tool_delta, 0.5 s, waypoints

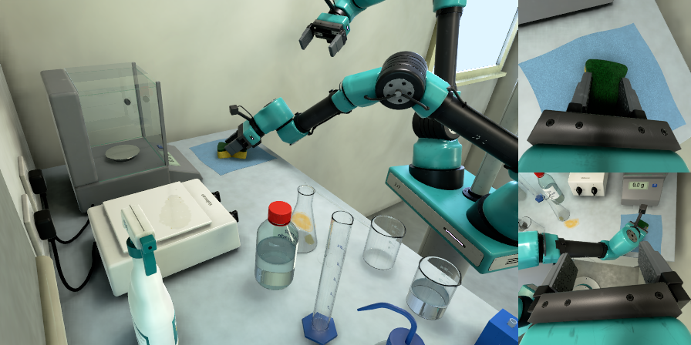R 182 185 1059, -55 61 -57, -74 -3 67, 94. L -72 509 1022, -77 64 -3, -4 0 100, 39. Camera 543, 2 51 86, 100 -4 0

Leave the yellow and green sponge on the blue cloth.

R500500500 L499500501500500500539
